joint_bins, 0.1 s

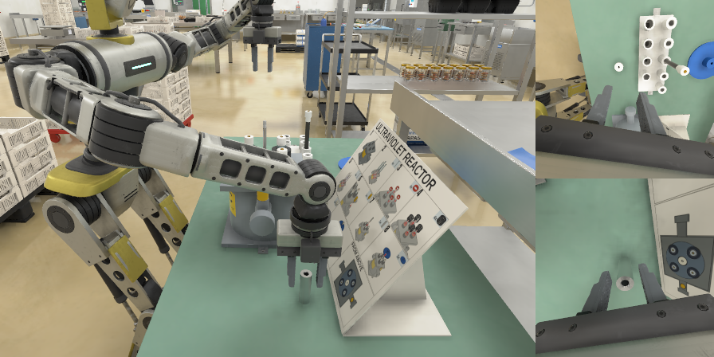R joints 85 27 -109 58 -82 70 -76, 567 -224 54, 0 0 -100, 96 27 0, 41. L joints 159 87 -127 121 -70 115 -53, 290 379 332, 0 0 -100, 100 0 0, 38. Torso joints 373. Base. Camera 641 -725 523, -26 85 -45, 96 29 1

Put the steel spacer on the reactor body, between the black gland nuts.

128 128 128 128 128 128 128 3 128 128 128 128 128 128 128 87 128 128 128 128
